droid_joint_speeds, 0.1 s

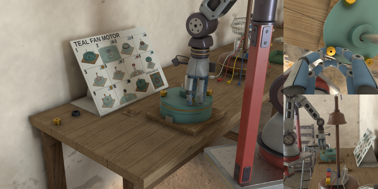R joints -36 1 143 0 35 73, 562 180 109, 1 0 -100, 81 -59 1, 18, tips 18 -16 147, 18 18 147, -18 5 143, -18 -6 143. Torso joints 298. Base. Camera -348 608 530, 90 -23 -38, -26 -97 0

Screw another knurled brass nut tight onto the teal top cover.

[-0.07, 0.01, 0.00, 0.08, -0.03, 2.17, 0.98, 0.000, 0.000, 0.000, 0.000, 0.000, 0.000, 0.000, 0.000, 0.000, 0.000, 0.000, 0.000, 0.000, 0.000, 0.000, 0.00]
